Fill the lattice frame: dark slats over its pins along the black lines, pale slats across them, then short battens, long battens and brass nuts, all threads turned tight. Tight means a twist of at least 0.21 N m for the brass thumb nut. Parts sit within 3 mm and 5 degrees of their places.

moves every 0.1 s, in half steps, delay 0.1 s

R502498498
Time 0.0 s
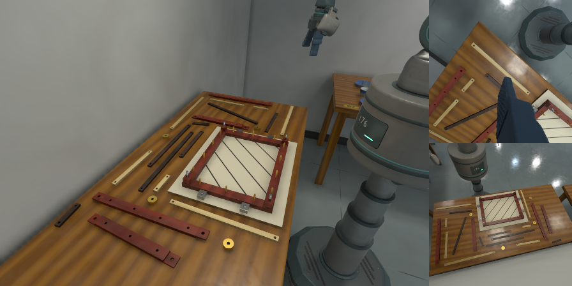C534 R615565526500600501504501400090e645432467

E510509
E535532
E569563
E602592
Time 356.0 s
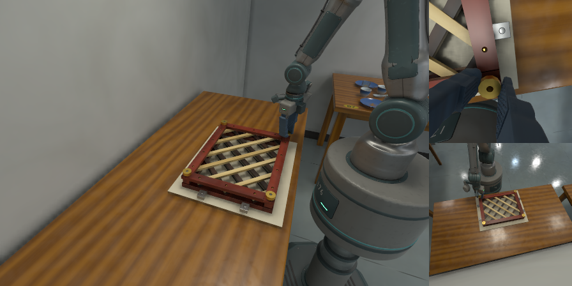C534 R581626457507600506573491568027e608479420

hold
R503502497
R501502499
hold
hold
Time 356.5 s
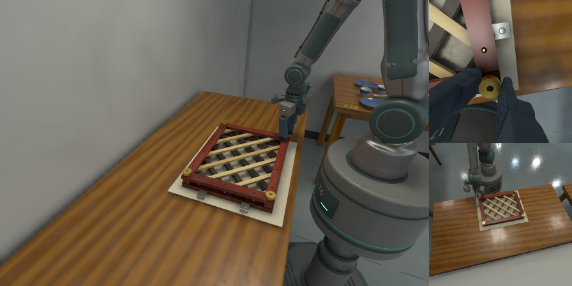C534 R581627457507600506573491568027e607479421

R504502496500522500500
R506502494500550500500
R507500490500582500500
R505500486500604500500
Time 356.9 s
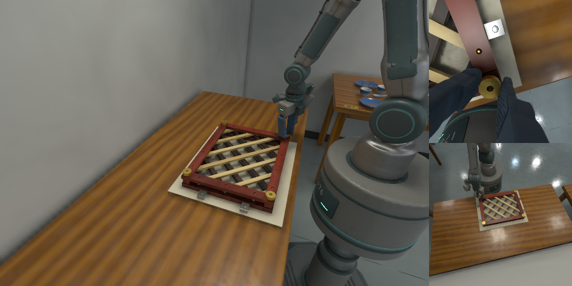C534 R581627456508600503590491544027e607479421

R504498484501616498500
R501498484501620498500
R497498484500620500500
R494498485500620500500
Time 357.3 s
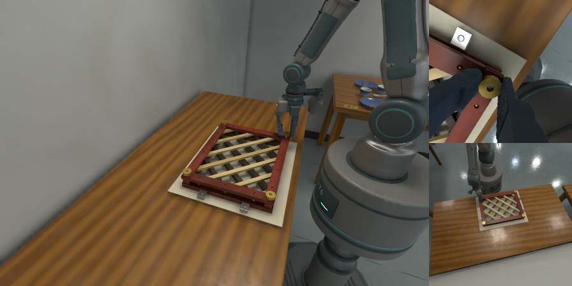C534 R582627453509600497596491475027e607480422

R491498486500620500500
R489498490500620500500
R488498492500620500500
R486498495500620500500
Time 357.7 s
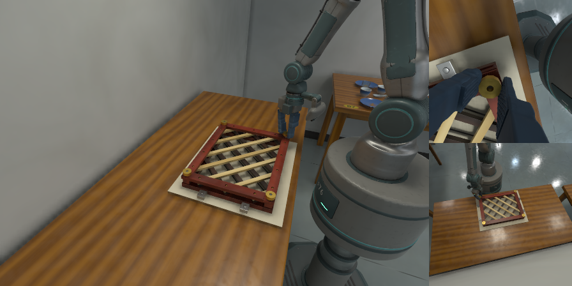C534 R580627451503600492538491408027e608480423

R486498498500620500500
R485498501500620500500
R486498504500620500500
R488498509500620500500
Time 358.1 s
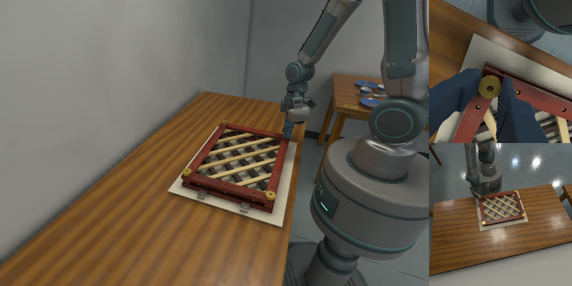C534 R577627451496600492458491410027e609479423

R490498511501620502500
R492498513503618500500
R496498513501618501500
R499498513502618501500
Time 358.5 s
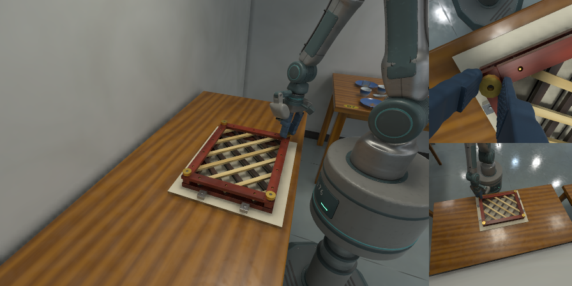C534 R575627453492600497409491460026e609479422

R502498513500618500500
R502498512500614500500
R505498512502612500500
R507498510502610499500
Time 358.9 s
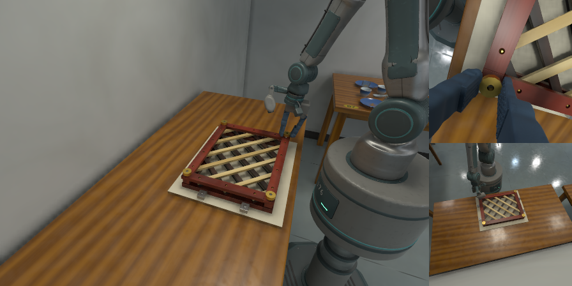C534 R575627456492600505412491547026e610479421

R509498509500608500500
R510498507500608500500
R512498505500610500500
R514498504503614499500
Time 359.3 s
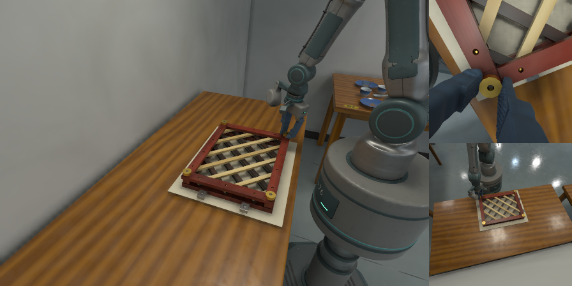C534 R577627457497600508459491591026e609479421

R513498500502606501500
R510498500500586500500
R508498500500556500500
R504498499502526500500
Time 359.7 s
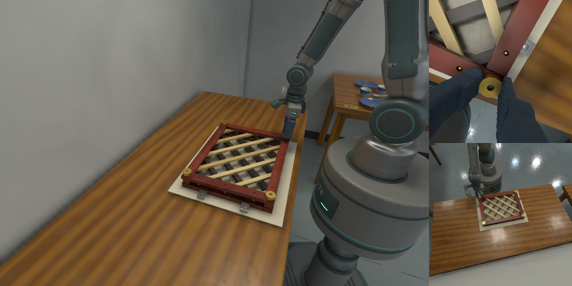C534 R579627457502600509524491597026e608479420

hold
hold
R500498500500500500500
hold
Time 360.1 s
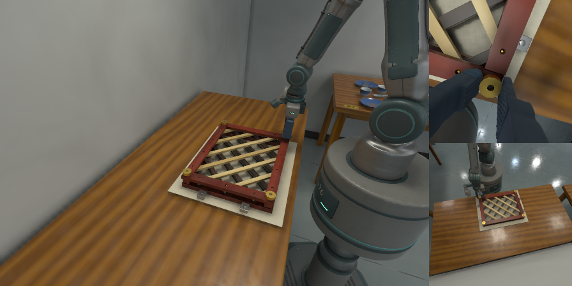C534 R579627457503600509530491595026e608479421

hold
R501498504500500500515
R502498506500496500500
R498498509500478500500
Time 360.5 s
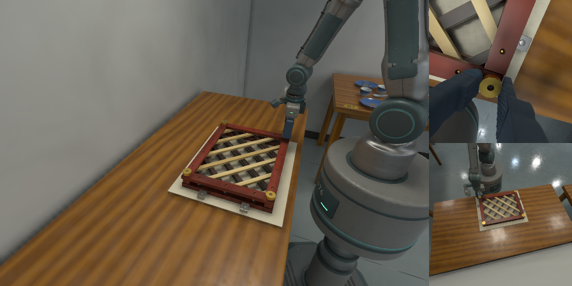C534 R579627457503600509530491595028e608479421

R496498509500454500500
R490498502500424500500
R488498498502400502500
R484498494502388502500
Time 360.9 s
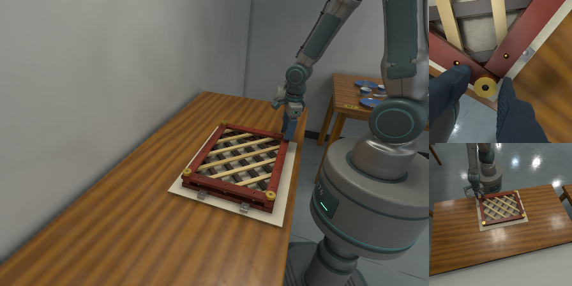C534 R578627459500600509493491599041e608479421

R485498491500388500500
R488498488500390500500
R490498486499390502500
R493498482499390501500
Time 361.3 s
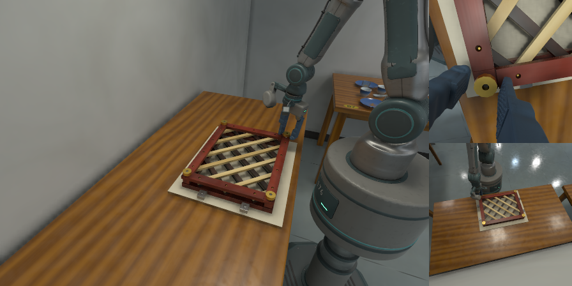C534 R574627457493600506420490559041e609479421

R495496482498388501500
R497498479500386500500
R501498479500386500500
R505498478500386500500
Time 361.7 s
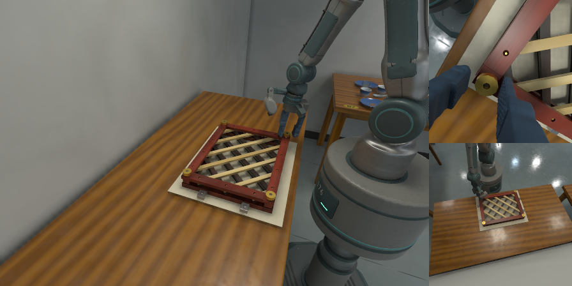C534 R573627453491600500401491485041e609479421

R509496481498386502500
R513498483497386501500
R514498485500386500500
R517498488500386500500
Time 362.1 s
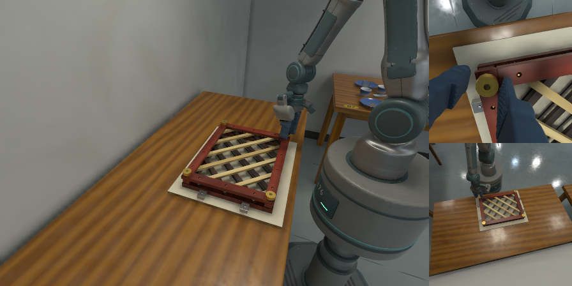C534 R575627451493600493433490426041e609479422

R519498492500388500500
R520498496500388500500
R522498497500386500500
R520498502500386500500
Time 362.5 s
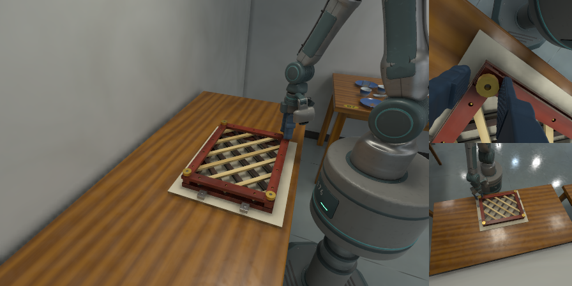C534 R579627449501600491515491402041e608479422

R519498506500388500500
R516498508500388500500
R515498510500388500500
R512498514500388500500
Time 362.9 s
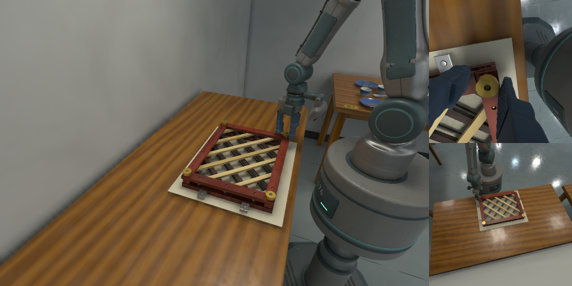C534 R582627451507600494580491441041e608480422

R509498516500388500500
R505498517500386500500
R503498516500390500500
R498496512500408502500
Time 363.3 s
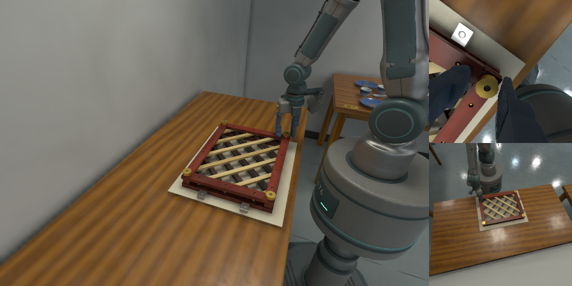C534 R583627455510600501598490515041e607480422

R495496507502430502500
R495498502502460501500
hold
R501498498500498500500
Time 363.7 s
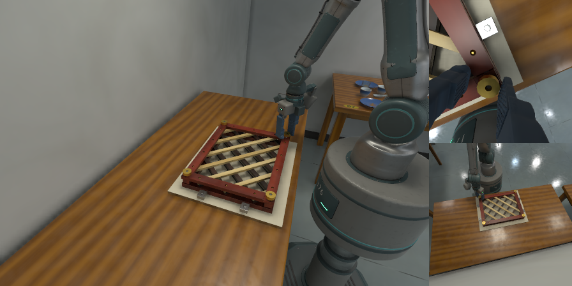C534 R582627456509600504588490546041e607479421

hold
hold
hold
R499498497500500500476
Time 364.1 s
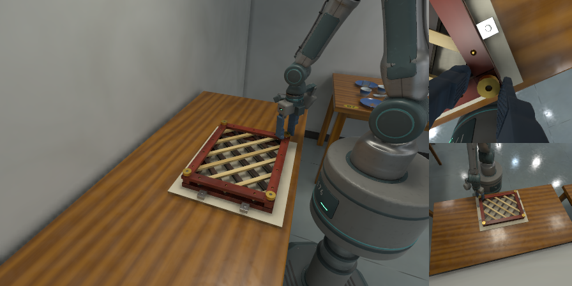C534 R582627456509600504588491546041e607479421

R499498497500504500500
R501498494500522500500
R504498493500546500500
R503498488500576500500
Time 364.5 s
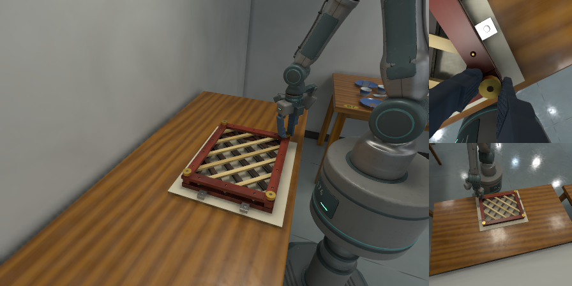C534 R581627455509600503594490533026e607480422

R503498486500598500500
R501498484502610500500
R499498484502614500500
R495498485500614500500
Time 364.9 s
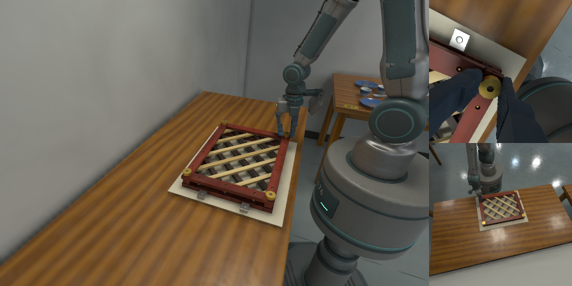C534 R581627453508600497592491462026e607480422

R492498486500612500500
R491498489500612500500
R489498491500612500500
R486498495500612500500
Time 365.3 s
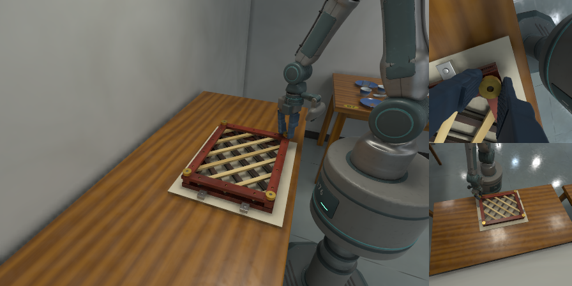C534 R580627451503600492538491408026e608480423

R486498498500612500500
R485498501500614500500
R486498504500614500500
R487498506500612500500
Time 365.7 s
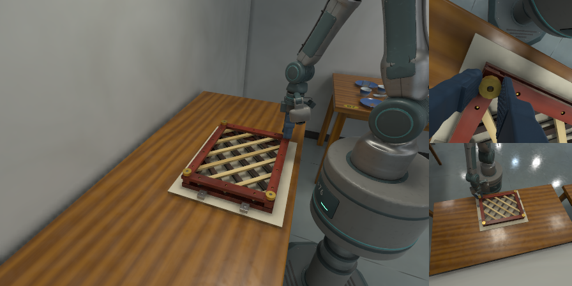C534 R577627451496600491462491408026e609480423

R488498509501612502500
R490498511503612501500
R493498513503612500500
R495498514502612501500
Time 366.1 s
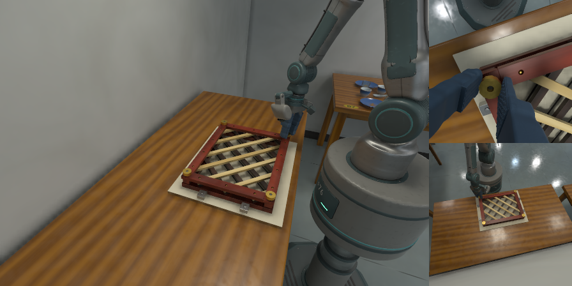C534 R575627452492600496412491453026e609479422

R498498514502612501500
R501498515502610500500
R504498514502608500500
R506498513502608500500
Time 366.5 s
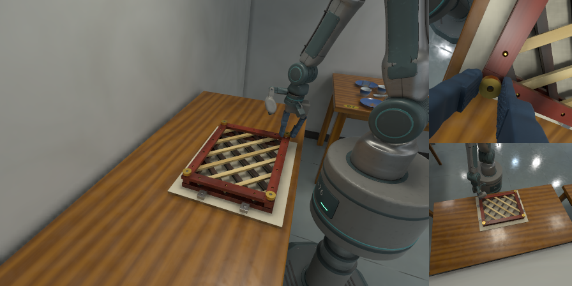C534 R575627455492600504407491537026e609479421

R509498512502608499500
R511498510500606500500
R512498508501606501500
R514498505502608501500
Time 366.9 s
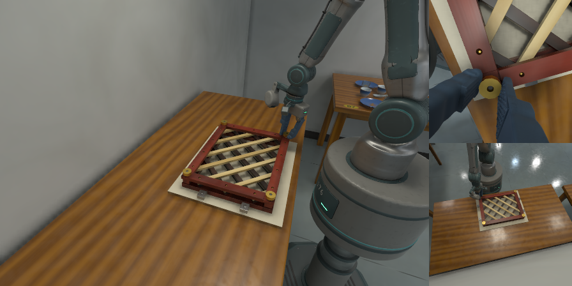C534 R576627457496600508449491585026e609479421

R516498504501610498500
R515498500501598498500
R512498499502576498500
R508498499502546500500
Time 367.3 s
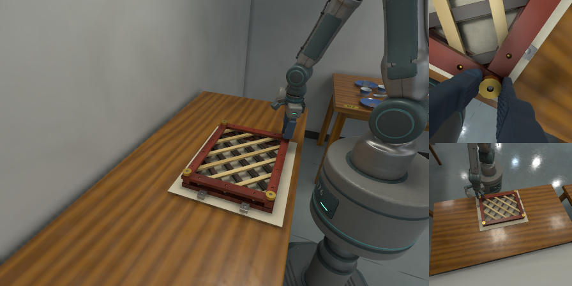C534 R579627457502600509521491597026e608479421

hold
hold
R503498503502500499515
R504498505502496499500
R500498508502478499500
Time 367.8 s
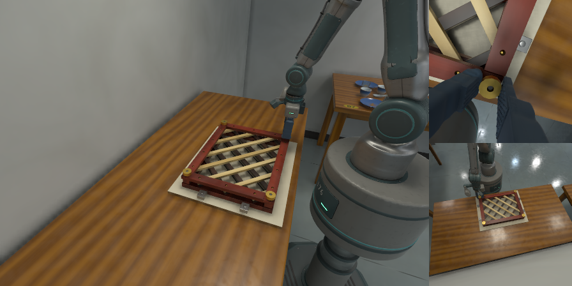C534 R579627457503600508530491595026e608479421

R498498509502454499500
R490498502500422500500
R486496498500400500500
R484496494500390502500
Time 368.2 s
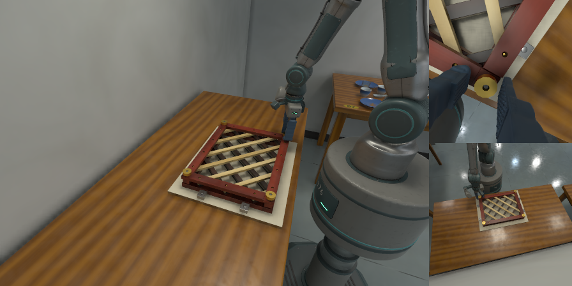C534 R578627459500600509492491599041e608479421

R485498491500388502500
R487498488499388502500
R490498486500390500500
R493498485500390500500
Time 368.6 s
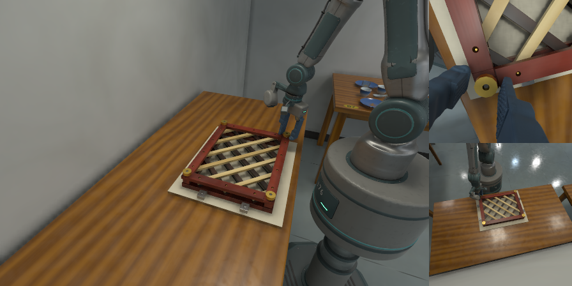C534 R575627458494600507432491573041e608479421

R496498481500388500500
R497498479499386503500
R501498479498386502500
R506498480498386500500
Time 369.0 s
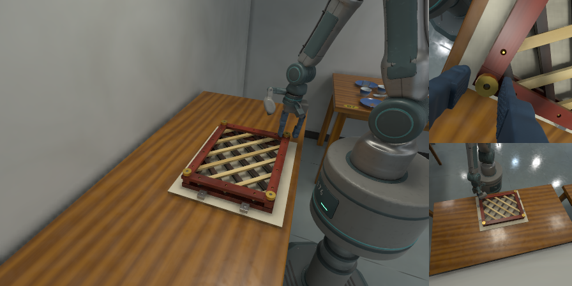C534 R573627454490600500401490495041e609479422

R509498481500386500500
R511496483500386500500
R514496485499388502500
R517498488500388500500
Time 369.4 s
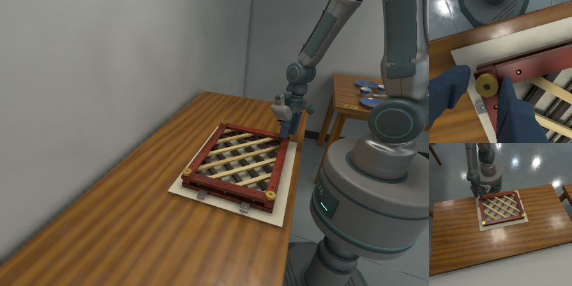C534 R575627450493600494434491426041e609479422

R520500491500386500500
R520498496500386500500
R520496498500386500500
R520498502500388500500
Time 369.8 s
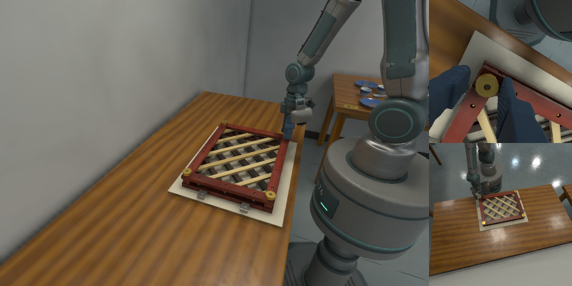C534 R578627449500600491505491401041e608479423

R520498504500388500500
R518498509500388500500
R514498511500386500500
R512498514500386500500
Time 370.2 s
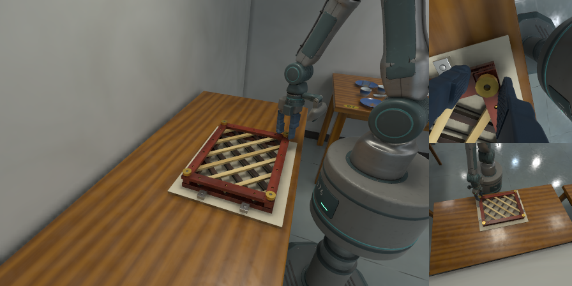C534 R582627451506600493574491433041e608480423

R509498516500388500500
R505498517500388500500
R503498516500390502500
R498498512502408502500
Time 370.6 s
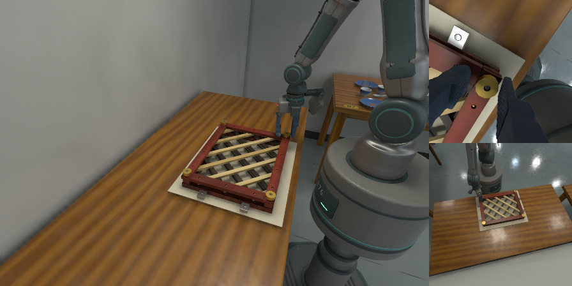C534 R583627454510600499599490506041e607480422

R495496507502430500500
R495496502500460500500
R498498499500484500500
hold
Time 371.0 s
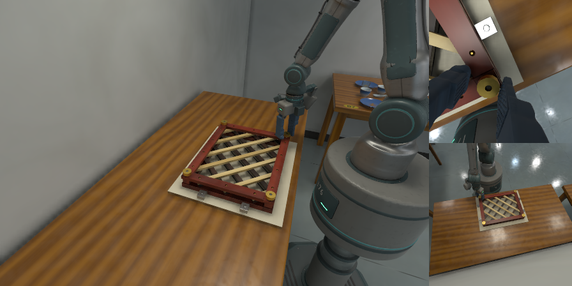C534 R582627456509600504588491546041e607480422

hold
hold
R499498497500502500476
R499498497500504500500
R501498494500522500500
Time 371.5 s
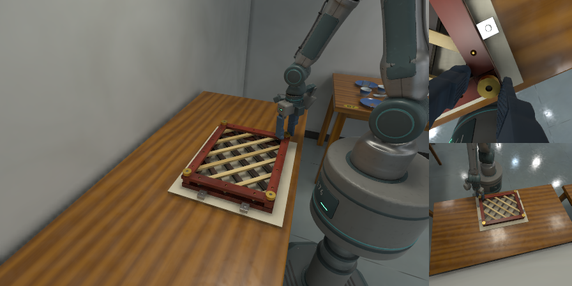C534 R581627456509600504588491546041e607480422

R502496492502546501500
R503496488500576500500
R501498485500598500500
R500498484500612500500
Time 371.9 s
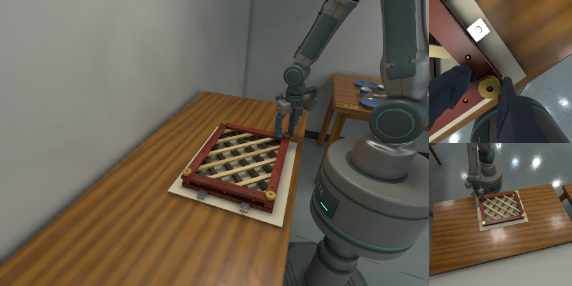C534 R582627455509600502598491519033e607480422

R497498484500614500500
R494498487500614500500
R493498488500614500500
R491498489500614500500
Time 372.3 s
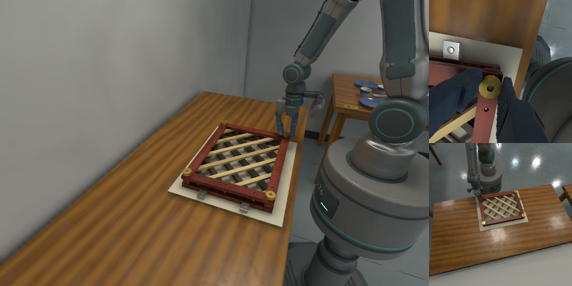C534 R581627452508600495583491446026e607480423

R489498491500614500500
R486498495500614500500
R486498498500612500500
R485498501500612500500
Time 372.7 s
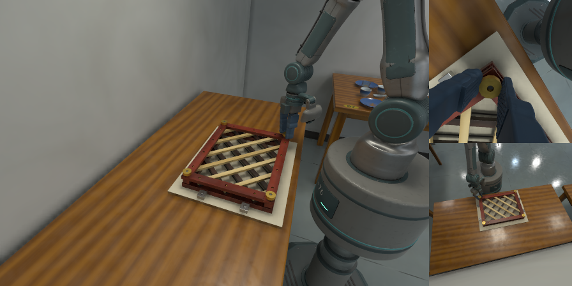C534 R579627450501600491510491401026e608480423

R486498504500612500500
R487498506500614500500
R488498509502612499500
R490498511503612501500
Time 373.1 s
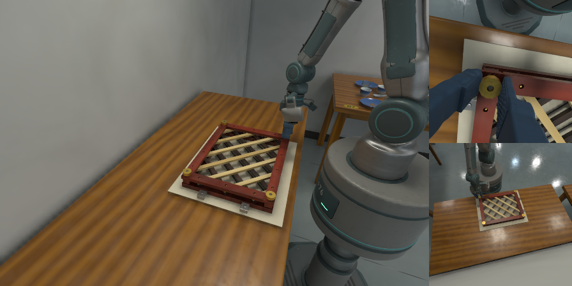C534 R576627451494600493437490423026e609479423

R493498513501612501500
R495498514502614501500
R498498514502612501500
R501498515502610500500
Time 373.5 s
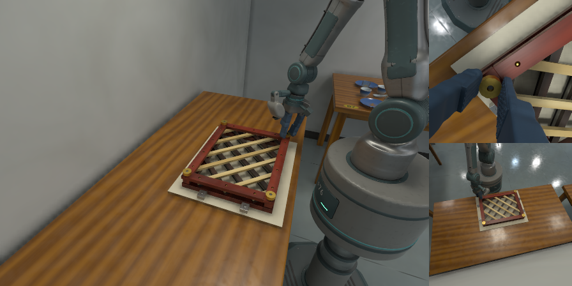C534 R575627453491600499401491490026e609479422

R504498514502608500500
R506498513502608500500
R509498512500608500500
R511498510500608500500
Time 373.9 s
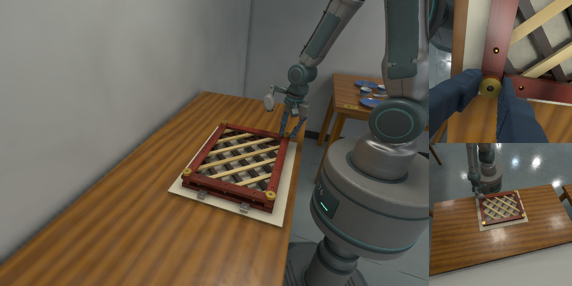C534 R575627456493600506421491561026e609479421

R512498508501606499500
R514498505501608498500
R514498503503610499500
R515498500502598501500
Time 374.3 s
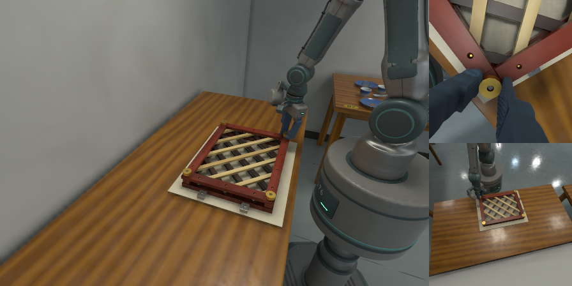C534 R577627457499600509484491598026e608479421

R510498499502576500500
R508498499502546500500
hold
hold
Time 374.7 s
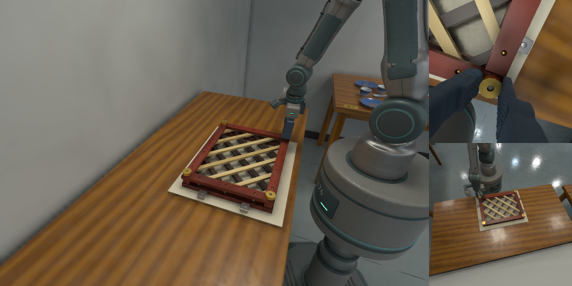C534 R579627457503600509528491595026e608479421

hold
R503498503502500499515
R504498505502496499500
R500498508502478499500
R496498509502452499500
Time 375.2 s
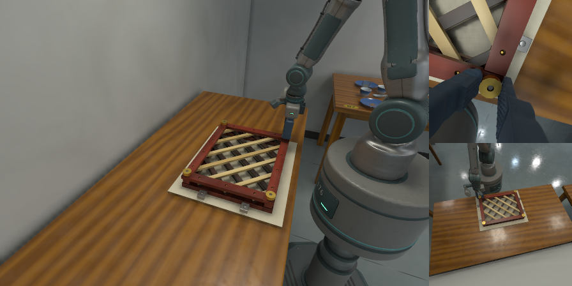C534 R579627458503600509529491595030e608479421

R491498504500422500500
R486498498500402500500
R486498494500392500500
R485498491500390500500
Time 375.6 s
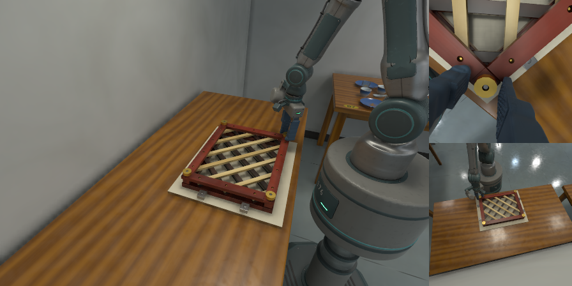C534 R576628458498600509465491593041e608479422

R487496488499392502500
R490496486499392502500
R494498483500390503500
R494498482501388502500
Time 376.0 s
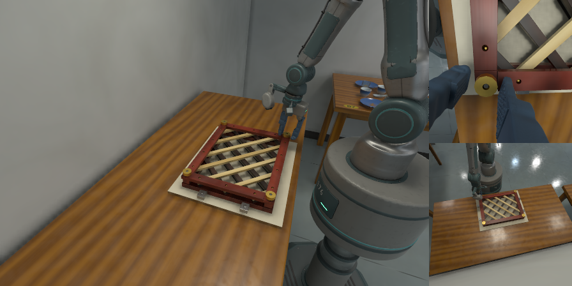C534 R574627456492600505411491544041e609479422

R498498481500388500500
R501498479500386500500
R505498480498386500500
R509498481498386500500
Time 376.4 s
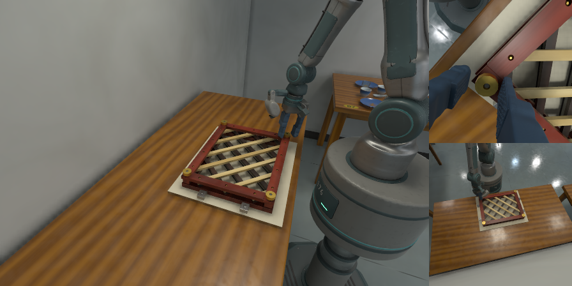C534 R574628452491600498406491468041e609479422

R512498483500386500500
R514498485499386502500
R518496487499386501500
R519498491500388500500
